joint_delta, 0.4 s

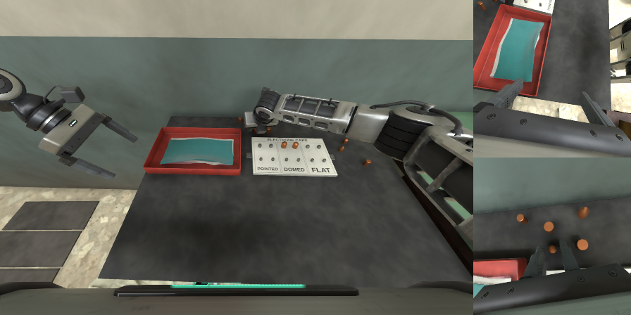R joints 73 21 -91 76 49 -61 58, 604 -78 27, 51 6 -86, 11 -99 0, 31. L joints 91 83 -97 107 122 -73 -76, 369 295 145, -3 -57 -82, -100 6 0, 109. Torso joints 394. Base. Head 0 52. Camera 115 0 460, 61 0 -79, 0 -100 0

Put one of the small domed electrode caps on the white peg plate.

R492498498494492508502500 E500499
